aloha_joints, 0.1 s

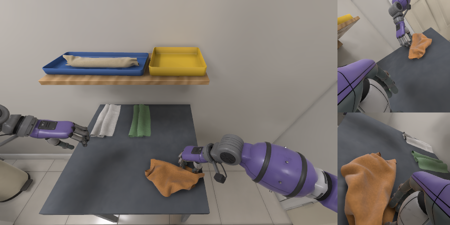R joints 58 49 -64 114 55 -49 -3, 390 -84 15, -7 0 -100, 50 87 -3, 27, tips 15 25 124, 21 68 125, 4 67 124, -13 69 122. L joints 35 71 -15 94 114 -69 -78, 428 341 132, 10 -13 -99, -25 96 -15, 34, tips 15 -22 124, 21 -71 126, 4 -71 125, -13 -72 121. Torso joints 435. Base. Head 0 45. Camera 166 0 560, 71 0 -70, 0 -100 0
[0.607, 1.238, -0.255, 1.638, 1.994, -1.196, -1.361, 0.35, 0.015, -0.022, 0.124, 0.021, -0.071, 0.126, 0.004, -0.071, 0.125, -0.013, -0.072, 0.121, 1.015, 0.864, -1.125, 1.988, 0.964, -0.864, -0.057, 0.28, 0.015, 0.025, 0.124, 0.021, 0.068, 0.125, 0.004, 0.067, 0.124, -0.013, 0.069, 0.122, 0.435, 0.000, 0.000, 0.000, -0.001, 0.780]

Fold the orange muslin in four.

[0.609, 1.238, -0.255, 1.638, 1.993, -1.197, -1.361, 0.35, 0.015, -0.023, 0.124, 0.021, -0.071, 0.126, 0.004, -0.071, 0.125, -0.013, -0.072, 0.121, 1.014, 0.862, -1.129, 1.983, 0.965, -0.866, -0.060, 0.19, 0.016, 0.035, 0.122, 0.021, 0.064, 0.124, 0.004, 0.066, 0.124, -0.013, 0.064, 0.122, 0.435, 0.000, 0.000, 0.000, -0.001, 0.779]
